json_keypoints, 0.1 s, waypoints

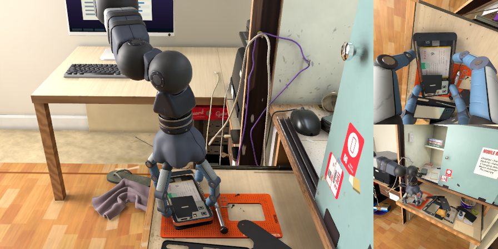R 165 258 28, -6 7 -100, 9 99 7, 103, tips 0 -62 147, 55 2 147, 2 56 147, -59 -1 147. Base. Camera 669 509 488, -79 -38 -48, -44 90 0
{"arm": {"points": [171.1, 249.4, 147.8, 159.1, 197.0, 24.2, 170.0, 318.8, 32.3], "thumb": [0.0, -62.5, 146.7], "index": [55.3, 1.6, 146.9], "middle": [1.9, 56.1, 146.6], "ring": [-59.0, -1.3, 146.7]}, "base": [0.0, 0.0, 0.000]}

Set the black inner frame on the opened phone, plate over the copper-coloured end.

{"arm": {"points": [172.1, 249.8, 142.0, 159.9, 204.6, 19.0, 169.8, 311.7, 26.0], "thumb": [0.0, -60.2, 146.8], "index": [52.3, -2.5, 146.9], "middle": [-3.8, 51.8, 146.1], "ring": [-51.9, 1.6, 146.7]}, "base": [0.1, 0.0, 0.000]}
